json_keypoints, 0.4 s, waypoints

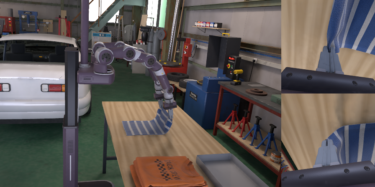R 593 -116 965, 22 0 -98, -98 -1 -22, 3. L 588 125 965, 21 0 -98, -98 -2 -21, 4. Base. Camera -103 -1874 1654, 24 93 -27, 97 -22 7
{"right": {"points": [566.5, -116.0, 1081.8, 603.7, -115.7, 967.1, 581.6, -115.9, 962.2]}, "left": {"points": [563.8, 125.1, 1082.4, 576.6, 124.7, 962.5, 600.3, 125.1, 967.4]}, "base": [0.0, 0.0, 0.000]}

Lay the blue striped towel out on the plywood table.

{"right": {"points": [578.0, -115.5, 1065.0, 617.8, -115.2, 951.4, 598.3, -115.4, 946.3]}, "left": {"points": [575.0, 124.9, 1064.8, 593.0, 124.8, 945.6, 614.9, 125.2, 951.1]}, "base": [0.1, 0.0, 0.000]}
